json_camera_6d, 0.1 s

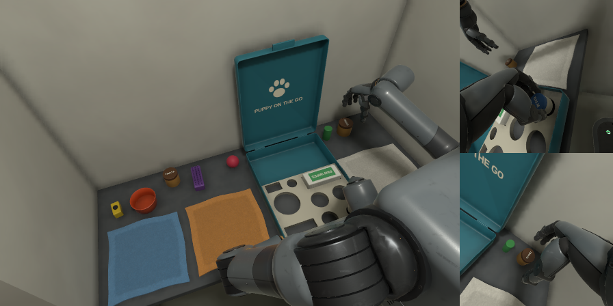R 454 -155 1066, 8 65 76, -31 -71 64, 80, tips 17 -2 124, 28 94 125, 6 95 125, -17 95 121. L 401 158 927, 8 64 76, -44 71 -55, 35, tips 17 -19 124, 26 -71 124, 6 -71 125, -14 -43 56. Base. Camera 930, -9 -64 -76
{"right": {"position": [0.454, -0.155, 1.066], "rotation": [-0.947, 0.287, -0.142, -0.309, -0.705, 0.638], "gripper": 0.080, "thumb": [0.017, -0.002, 0.124], "index": [0.028, 0.094, 0.125], "middle": [0.006, 0.095, 0.125], "ring": [-0.017, 0.095, 0.121]}, "left": {"position": [0.401, 0.158, 0.927], "rotation": [0.892, 0.294, -0.342, -0.444, 0.709, -0.548], "gripper": 0.035, "thumb": [0.017, -0.019, 0.124], "index": [0.026, -0.071, 0.124], "middle": [0.006, -0.071, 0.125], "ring": [-0.014, -0.043, 0.056]}, "base": [0.000, 0.000, 0.000]}

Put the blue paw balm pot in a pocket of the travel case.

{"right": {"position": [0.454, -0.155, 1.066], "rotation": [-0.947, 0.287, -0.142, -0.309, -0.705, 0.638], "gripper": 0.080, "thumb": [0.017, -0.002, 0.124], "index": [0.028, 0.095, 0.125], "middle": [0.006, 0.095, 0.125], "ring": [-0.017, 0.095, 0.121]}, "left": {"position": [0.402, 0.162, 0.930], "rotation": [0.892, 0.294, -0.342, -0.444, 0.709, -0.548], "gripper": 0.020, "thumb": [0.018, -0.028, 0.122], "index": [0.026, -0.067, 0.124], "middle": [0.006, -0.067, 0.124], "ring": [-0.014, -0.043, 0.056]}, "base": [0.000, 0.000, 0.000]}
